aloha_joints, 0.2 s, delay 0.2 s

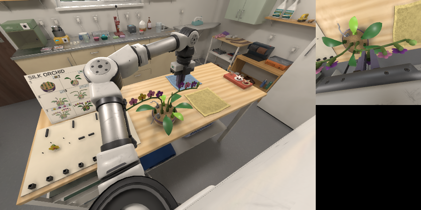R joints -1 110 88 82 70 97 -82, 656 -373 235, -1 3 -100, 0 -100 -3, 12. Torso joints 662. Base. Camera 242 -36 605, 62 -31 -72, -45 -89 0
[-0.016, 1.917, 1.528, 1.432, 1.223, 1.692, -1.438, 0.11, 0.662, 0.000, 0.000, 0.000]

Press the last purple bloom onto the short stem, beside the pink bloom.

[-0.018, 1.905, 1.538, 1.445, 1.233, 1.678, -1.444, 0.00, 0.662, 0.000, 0.000, 0.000]
